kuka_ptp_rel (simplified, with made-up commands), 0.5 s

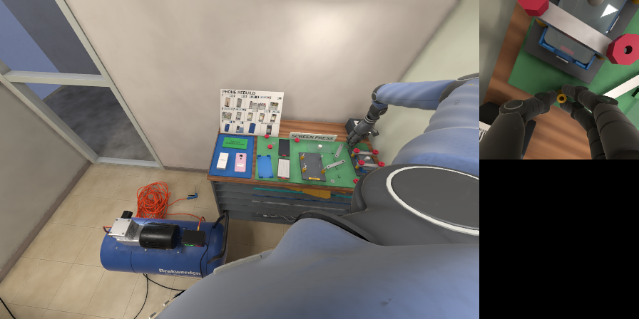R joints 68 79 -107 50 -55 19 -12, 470 -1058 38, 0 -1 -100, 17 99 -1, 4, tips 0 -14 176, 15 14 178, -15 12 178. Torso joints 930. Base. Head -28 52. Camera 121 -48 878, 54 -28 -79, -47 -88 -1

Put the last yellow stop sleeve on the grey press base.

PTP_REL {A1 0.17, A2 0.20, A3 0.07, A4 0.24, A5 -0.19, A6 -0.16, A7 -0.09}
GRIP(0.0)
SET_thumb({thumb_x 0.0, thumb_y 1.2, thumb_z -0.9})
SET_index({index_x 0.0, index_y -1.2, index_z -0.7})
SET_middle({middle_x 0.0, middle_y -1.0, middle_z -1.2})
